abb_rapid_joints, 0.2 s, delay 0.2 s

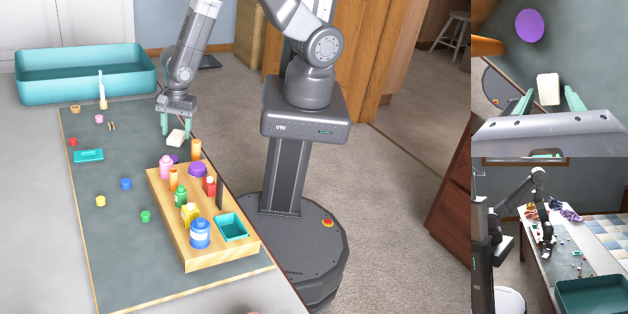R joints 65 54 107 0 19 -57, 163 -381 751, 0 0 -100, -14 -99 0, 61. Torso joints 456. Base. Camera 1246 -162 1400, -83 -3 -55, -8 99 8
MoveAbsJ [65.3,53.7,107.2,-0.2,19.2,-57.1], vmax, fine, tool0;
g_MoveTo 60.8;
Set_torso [456.5];
Set_base [0.0,0.0,0.0];

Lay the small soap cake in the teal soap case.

MoveAbsJ [65.3,54.0,107.1,-0.1,19.0,-57.0], vmax, fine, tool0;
g_MoveTo 37.8;
Set_base [-0.1,0.0,0.0];
